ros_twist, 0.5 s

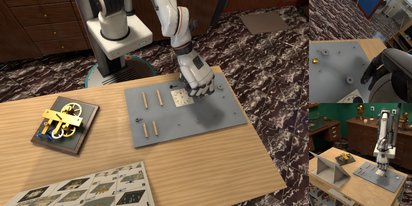R 641 78 71, 0 -2 -100, 97 25 0, 19, tips 24 38 155, 24 95 157, 9 62 105, -14 58 94, -30 55 84. Base. Camera 870 -300 661, -38 30 -87, 55 83 5

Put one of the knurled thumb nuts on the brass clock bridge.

twist: {linear: {x: 0.053, y: 0.159, z: -0.028}, angular: {x: -0.02, y: 0.00, z: 0.73}}
gripper: {position: 0.019}
thumb: {thumb_x: 0.000, thumb_y: 0.000, thumb_z: 0.000}
index: {index_x: 0.000, index_y: 0.000, index_z: 0.000}
middle: {middle_x: 0.000, middle_y: 0.000, middle_z: 0.000}
ring: {ring_x: 0.000, ring_y: 0.000, ring_z: 0.000}
little: {little_x: 0.000, little_y: 0.000, little_z: 0.000}
cmd_vel: {linear: {x: 0.000, y: 0.000}, angular: {z: 0.000}}
